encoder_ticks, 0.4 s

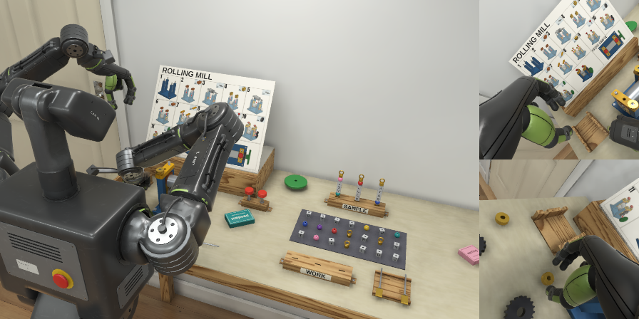R joints 112 0 -117 109 60 -54 96, 397 120 44, 0 0 -100, 87 50 0, 35, tips 15 22 124, 24 72 126, 6 71 126, -10 40 66, -21 39 60. L joints 112 44 -67 103 88 -98 45, 455 162 341, 0 -1 -100, -97 26 0, 34, tips 15 -22 125, 23 -72 125, 6 -71 125, -10 -40 66, -21 -39 59. Torso joints 367. Base. Camera -484 -546 821, 81 29 -51, 35 -94 2
3326,2044,722,3291,2736,1433,3135,35,15,22,124,24,72,126,6,71,126,-10,40,66,-21,39,60,3325,2546,1291,3219,3053,933,2564,34,15,-22,125,23,-72,125,6,-71,125,-10,-40,66,-21,-39,59,367,0,0,2048

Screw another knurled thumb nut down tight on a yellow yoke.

3253,2051,726,3288,2663,1398,3144,35,15,22,124,23,73,126,6,71,126,-10,40,66,-21,39,60,3325,2546,1291,3220,3053,933,2565,34,16,-22,125,23,-72,126,6,-71,126,-10,-41,65,-21,-39,59,367,0,0,2048
